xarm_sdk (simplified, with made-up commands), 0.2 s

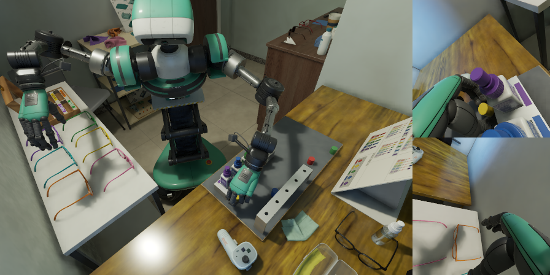R 444 -398 277, 0 0 -100, 100 0 0, 96, tips 15 -12 123, 21 106 124, 4 106 125, -13 107 122, -28 104 102. L 666 135 42, -1 1 -100, -62 78 1, 30, tips 15 -23 124, 24 -68 125, 6 -68 125, -10 -40 66, -22 -39 59. Base. Camera 1017 -14 706, -70 11 -70, 21 98 -5
right.set_servo_cartesian([443.6, -398.1, 276.8, -180.0, 0.0, 90.0])
right.set_gripper_position(850)
right.move_thumb(14.9, -12.1, 123.1)
right.move_index(21.1, 105.6, 124.2)
right.move_middle(4.0, 106.3, 125.3)
right.move_ring(-12.5, 106.7, 121.6)
right.move_little(-28.1, 104.4, 102.2)
left.set_servo_cartesian([665.5, 135.0, 42.0, 179.4, -0.3, -141.7])
left.set_gripper_position(268)
left.move_thumb(15.1, -22.9, 124.2)
left.move_index(24.1, -68.4, 125.2)
left.move_middle(6.3, -68.0, 125.5)
left.move_ring(-9.8, -40.2, 65.8)
left.move_little(-21.6, -39.4, 59.1)
base.move(0.0, 0.0, 0.0)

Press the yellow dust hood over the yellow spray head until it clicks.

right.set_servo_cartesian([443.4, -398.1, 277.0, -180.0, 0.0, 90.0])
right.move_thumb(14.9, -12.0, 123.1)
left.set_servo_cartesian([665.8, 134.9, 38.6, 179.5, -0.2, -141.7])
left.set_gripper_position(199)
left.move_thumb(15.1, -26.9, 124.2)
left.move_index(24.1, -63.4, 125.2)
left.move_middle(6.3, -63.0, 125.5)
left.move_ring(-9.9, -40.1, 65.7)
left.move_little(-21.7, -39.6, 59.1)
base.move(0.1, -0.1, 0.0)
